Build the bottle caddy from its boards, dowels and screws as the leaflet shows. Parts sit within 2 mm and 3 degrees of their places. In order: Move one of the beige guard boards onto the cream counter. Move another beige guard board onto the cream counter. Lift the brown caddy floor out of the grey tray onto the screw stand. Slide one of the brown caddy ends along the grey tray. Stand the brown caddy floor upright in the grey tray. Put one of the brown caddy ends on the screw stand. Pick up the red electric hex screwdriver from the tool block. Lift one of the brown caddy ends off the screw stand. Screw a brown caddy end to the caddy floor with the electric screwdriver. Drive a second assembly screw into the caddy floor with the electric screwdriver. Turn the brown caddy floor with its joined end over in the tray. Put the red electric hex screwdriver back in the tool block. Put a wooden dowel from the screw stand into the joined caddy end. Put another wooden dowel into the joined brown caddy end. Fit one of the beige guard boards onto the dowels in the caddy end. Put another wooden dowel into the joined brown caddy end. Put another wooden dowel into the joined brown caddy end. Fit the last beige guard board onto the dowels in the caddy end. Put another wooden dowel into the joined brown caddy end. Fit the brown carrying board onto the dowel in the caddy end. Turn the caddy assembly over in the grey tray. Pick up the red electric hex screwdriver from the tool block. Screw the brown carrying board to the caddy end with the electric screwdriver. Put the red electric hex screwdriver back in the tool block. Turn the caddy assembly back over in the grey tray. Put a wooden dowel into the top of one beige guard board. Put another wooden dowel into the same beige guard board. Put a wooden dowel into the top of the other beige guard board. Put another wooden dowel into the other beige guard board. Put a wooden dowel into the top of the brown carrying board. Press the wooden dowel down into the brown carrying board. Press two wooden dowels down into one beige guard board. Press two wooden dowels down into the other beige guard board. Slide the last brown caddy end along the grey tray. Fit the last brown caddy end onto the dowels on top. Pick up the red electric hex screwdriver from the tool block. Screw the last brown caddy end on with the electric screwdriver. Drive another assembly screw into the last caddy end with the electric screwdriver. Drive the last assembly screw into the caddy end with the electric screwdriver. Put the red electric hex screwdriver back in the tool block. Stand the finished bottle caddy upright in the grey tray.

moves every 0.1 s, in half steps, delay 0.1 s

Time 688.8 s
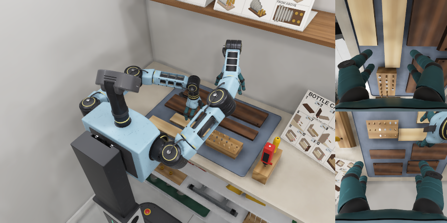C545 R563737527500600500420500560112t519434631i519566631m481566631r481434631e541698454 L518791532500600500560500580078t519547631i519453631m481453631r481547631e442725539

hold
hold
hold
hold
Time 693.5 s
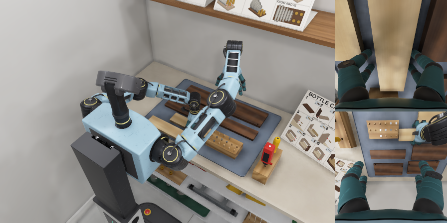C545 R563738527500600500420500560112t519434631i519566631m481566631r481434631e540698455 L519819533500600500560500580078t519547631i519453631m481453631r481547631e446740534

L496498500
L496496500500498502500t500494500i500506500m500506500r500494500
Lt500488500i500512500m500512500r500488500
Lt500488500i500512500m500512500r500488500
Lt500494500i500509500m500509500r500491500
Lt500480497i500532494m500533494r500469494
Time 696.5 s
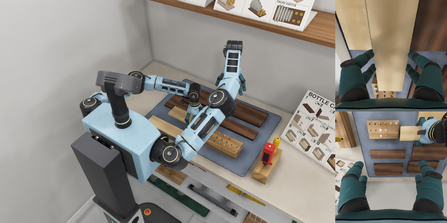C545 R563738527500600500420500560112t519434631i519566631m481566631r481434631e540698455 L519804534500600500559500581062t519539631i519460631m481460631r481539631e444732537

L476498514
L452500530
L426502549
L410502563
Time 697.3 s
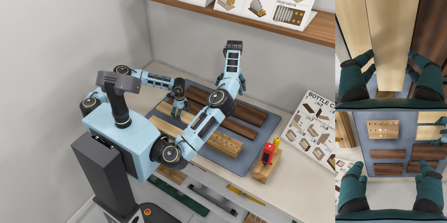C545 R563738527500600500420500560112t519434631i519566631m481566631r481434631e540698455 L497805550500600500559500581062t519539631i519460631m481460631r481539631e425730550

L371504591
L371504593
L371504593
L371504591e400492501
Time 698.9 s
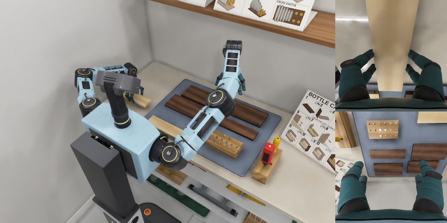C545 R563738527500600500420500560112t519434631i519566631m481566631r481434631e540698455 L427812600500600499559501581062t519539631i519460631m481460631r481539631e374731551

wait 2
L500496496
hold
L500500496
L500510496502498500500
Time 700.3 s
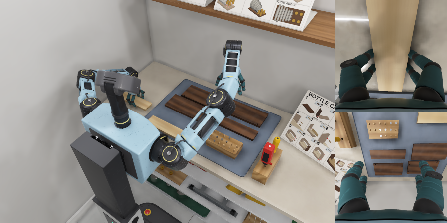C545 R563738527500600500420500560112t519434631i519566631m481566631r481434631e540698455 L427819600499600499558501581064t519540631i519460631m481459631r481540631e376734551

Lt500508500i500492500m500492500r500508500
Lt500508500i500492500m500492500r500508500
Lt500505500i500496500m500496500r500505500
Lt500501501
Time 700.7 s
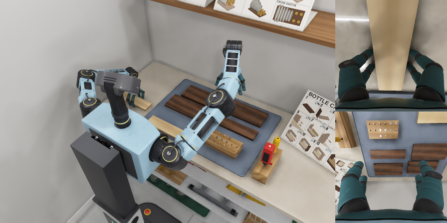C545 R563738527500600500420500560112t519434631i519566631m481566631r481434631e540698455 L427819599499600499558501581079t519548631i519453631m481452631r481546631e376734551

Lm500501500
Lt500499500
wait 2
L500492498
L500482498e500488500
L500466496
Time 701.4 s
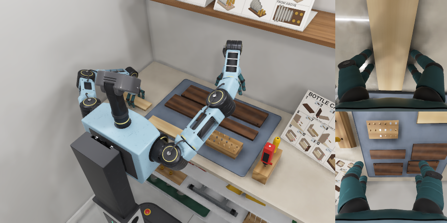C545 R563738527500600500420500560112t519434631i519566631m481566631r481434631e540698455 L427819600499600499558501581080t519548631i519452631m481451631r481548631e376734551

L500452496
L500444496
L500442498
L500452496
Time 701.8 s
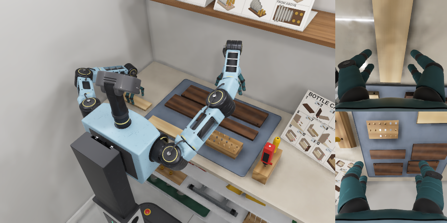C545 R563738527500600500420500560112t519434631i519566631m481566631r481434631e540698455 L427811599499600500558501581080t519548631i519452631m481451631r481548631e374731551

L500470498
hold
hold
hold
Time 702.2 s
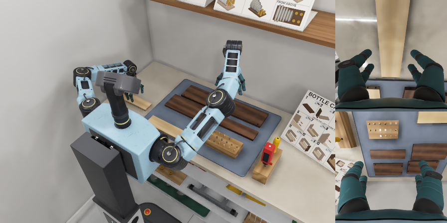C545 R563738527500600500420500560112t519434631i519566631m481566631r481434631e540698455 L427807599499600500558501581080t519548631i519452631m481451631r481548631e373729550

hold
hold
hold
L502498494
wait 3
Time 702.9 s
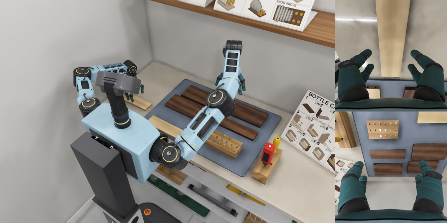C545 R563738527500600500420500560112t519434631i519566631m481566631r481434631e540698455 L427807599499600499558501581080t519548631i519452631m481451631r481548631e373729550

L508478490t500502500i500498500m500498500r500502500
L518462480
L536466458t500502500r500502500
L556482436
L573496415
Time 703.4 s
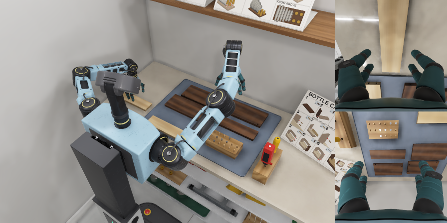C545 R563738527500600500420500560112t519434631i519566631m481566631r481434631e540698455 L430802597499600500558501581083t519550631i519450631m481450631r481550631e372728550

L585502403e534496514
L593504393500502500500e544494516
L597504389
L597504387
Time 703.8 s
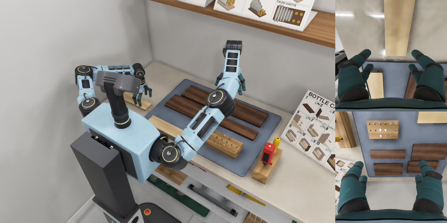C545 R563738527500600500420500560112t519434631i519566631m481566631r481434631e540698455 L444802582499600500559501581084t519550631i519450631m481450631r481550631e376727552

L597506387
L597506387500502498500
L597506389e590500511
L595504391
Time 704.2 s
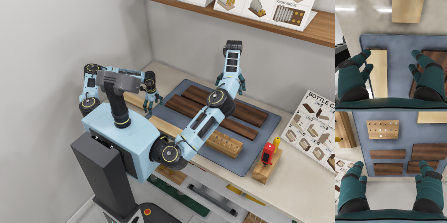C545 R563738527500600500420500560112t519434631i519566631m481566631r481434631e540698455 L461804563499600501559500581084t519550631i519450631m481450631r481550631e388728554

L591504395
L581504403
L573504413
L559506430
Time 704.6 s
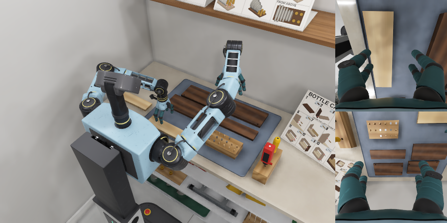C545 R563738527500600500420500560112t519434631i519566631m481566631r481434631e540698455 L477805545499600501560500580084t519550631i519450631m481450631r481550631e404728555

L546510444500502498500
L528518464
L514522482
L504518494
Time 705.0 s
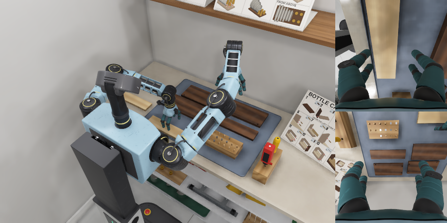C545 R563738527500600500420500560112t519434631i519566631m481566631r481434631e540698455 L486806535499600501560500580084t519550631i519450631m481450631r481550631e415730553

hold
hold
L498500498
hold
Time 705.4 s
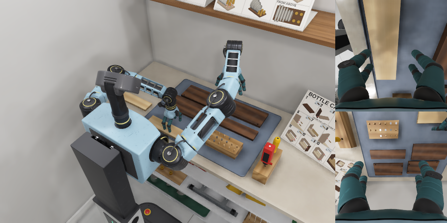C545 R563738527500600500420500560112t519434631i519566631m481566631r481434631e540698455 L487809534500600501560500580084t519550631i519450631m481450631r481550631e416731553

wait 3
L498500500
hold
hold
L492510494
L486522488498498498500
L484532488
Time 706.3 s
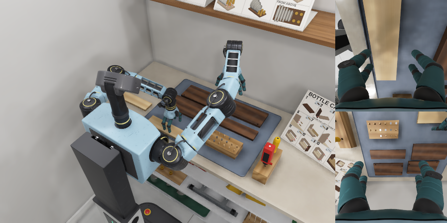C545 R563738527500600500420500560112t519434631i519566631m481566631r481434631e540698455 L486810534500600501560500580084t519550631i519450631m481450631r481550631e416731553

L488534490
L492532492
L496528496
L500516502
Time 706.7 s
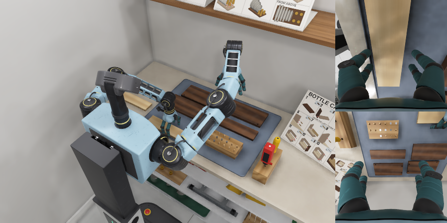C545 R563738527500600500420500560112t519434631i519566631m481566631r481434631e540698455 L484816533500600500560500580084t519550631i519450631m481450631r481550631e415734553

L504508506
L506502510
L508500510500500500500
L506504508
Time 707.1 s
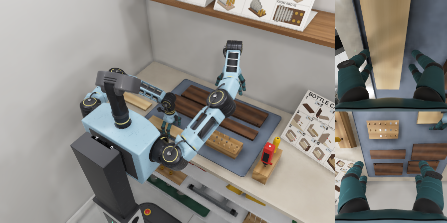C545 R563738527500600500420500560112t519434631i519566631m481566631r481434631e540698455 L485817534500600500560500580085t519550631i519449631m481449631r481550631e416735552

L502508504i500501500m500501500
L500508502
Li500502500
Lm500502500
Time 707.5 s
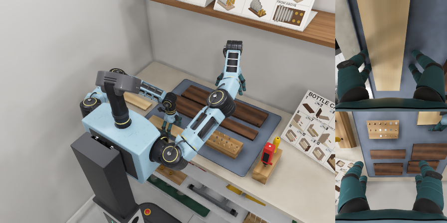C545 R563738527500600500420500560112t519434631i519566631m481566631r481434631e540698455 L486819535500600500560500580086t519550631i519448631m481448631r481550631e416736552

Lt500494500i500501500m500501500r500495500
Lt500488500m500499500r500489500
Lt500488500m500499500r500489500
Lt500488500i500500501r500489500
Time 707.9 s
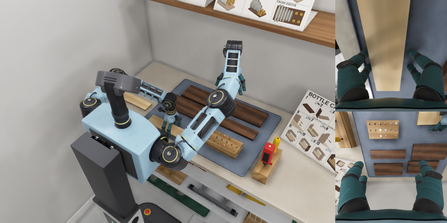C545 R563738527500600500420500560112t519434631i519566631m481566631r481434631e540698455 L486819535500600500560500580078t519542631i519448631m481448631r481544631e416736552

Lt500495500i500500501r500495500
Lt500496500i500501500r500495500
Lt500499500i500500499m500501500r500499500
Lt500490499i500516501m500517501r500485498
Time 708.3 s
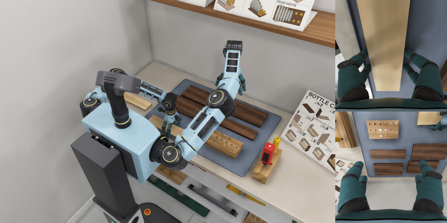C545 R563738527500600500420500560112t519434631i519566631m481566631r481434631e540698455 L486819535500600500560500580071t519535631i519447631m481448631r481537631e416736552

Lt500477494i500539497m500539496r500465489
Lt500465486i500558485m500558484r500450475
Lt500463483i500562480m500561479r500448470
Lt500464484m500561479r500449471
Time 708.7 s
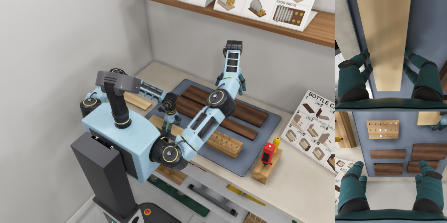C545 R563738527500600500420500560112t519434631i519566631m481566631r481434631e540698455 L486819535500600500560500580063t519530630i519451632m481452631r481531631e416736552

Lt500466485i500561480r500451472
Li500561481m500560480r500451473
Lt500466486
hold
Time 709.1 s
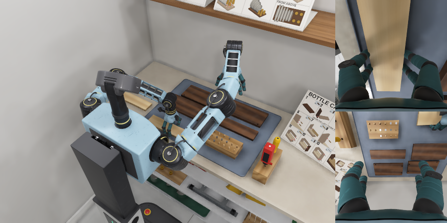C545 R563738527500600500420500560112t519434631i519566631m481566631r481434631e540698455 L486819535500600500560500580062t519530630i519451632m481452631r481531630e416736552

hold
hold
Li500560482m500560481r500452474
hold
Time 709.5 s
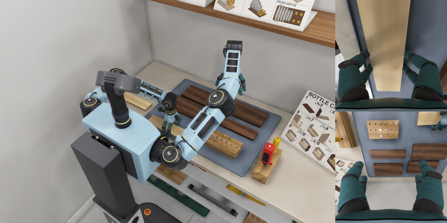C545 R563738527500600500420500560112t519434631i519566631m481566631r481434631e540698455 L486819535500600500560500580062t519530630i519451632m481452631r481531631e416736552

L498498498
L498490498
L498482498
L500468498
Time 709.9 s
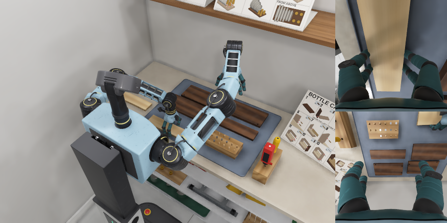C545 R563738527500600500420500560112t519434631i519566631m481566631r481434631e540698455 L486818535500600500560500580062t519530630i519451632m481452632r481531630e416736552

L498458498
L498448498
L498442498e494468504
L500444500
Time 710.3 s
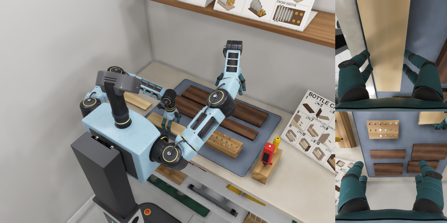C545 R563738527500600500420500560112t519434631i519566631m481566631r481434631e540698455 L486811535501600500560500580062t519530630i519451632m481452632r481531630e415733553

L500452498
L498468498
hold
hold
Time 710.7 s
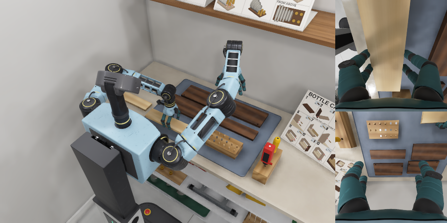C545 R563738527500600500420500560112t519434631i519566631m481566631r481434631e540698455 L486804535501600500560500580062t519530630i519451632m481452632r481531630e414729553

hold
hold
L476500512
L452500526
L426502543500500502500
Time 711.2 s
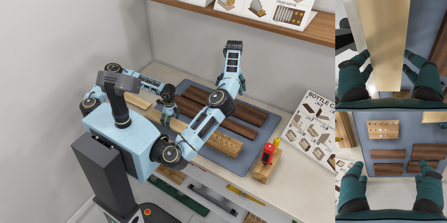C545 R564738527500600500420500560112t519434631i519566631m481566631r481434631e540698455 L484804536500600500560500580062t519530630i519451632m481452632r481531630e413728553

L408504555500502502500
L390506565
L379506573
L371506575
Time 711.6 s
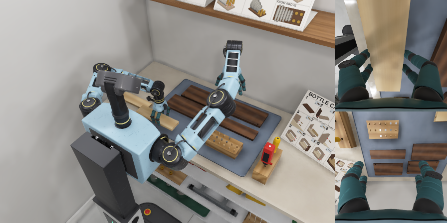C545 R563738527500600500420500560112t519434631i519566631m481566631r481434631e540698455 L468805546500600500561500580062t519530630i519451632m481452632r481531630e398728555

L367506577500502502500e376494477
L365508579
L365506579500502504500
L367506579
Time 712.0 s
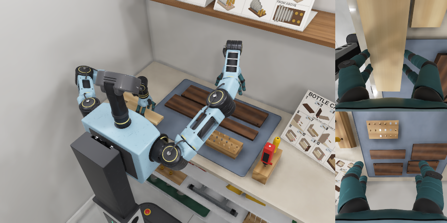C545 R563738527500600500420500560112t519434631i519566631m481566631r481434631e540698455 L446806559500600499561500579062t519530630i519451632m481452632r481531630e375728551

L369506577
L379506571
L392506563500500502500t500467487i500559482m500559481r500452475
L412512551
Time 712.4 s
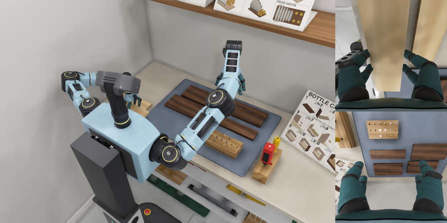C545 R563738527500600500420500560112t519434631i519566631m481566631r481434631e540698455 L424808572500600499562501579062t519530630i519451632m481452632r481531630e359729543

L434518538
L460524522
L480526510
L494518500
